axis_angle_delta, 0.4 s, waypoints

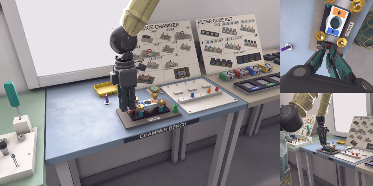R 645 -224 57, 0 0 -100, -78 63 0, 12. Base. Camera 298 285 440, 44 -76 -48, -87 -49 -2

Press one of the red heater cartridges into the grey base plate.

position: 0.0 0.1 -0.6; rotation: -0.20 -0.85 -0.49 0.1; gripper: 0.0
base: 0.0 0.0 0.0
